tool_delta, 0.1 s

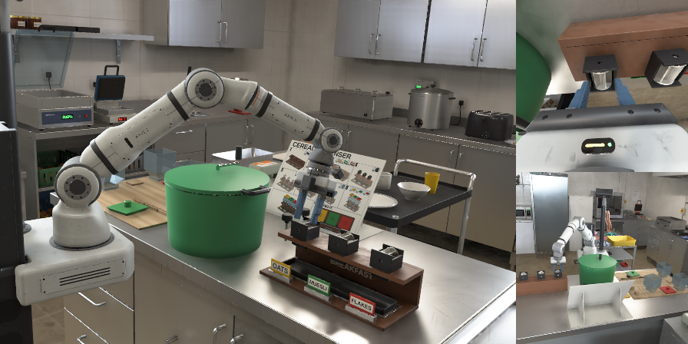R 159 474 1385, -22 95 -24, 72 -1 -70, 47. Base. Camera 641, 1 25 97, 100 -5 0

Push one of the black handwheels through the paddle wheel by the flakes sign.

R506487476498501497500 B500500500
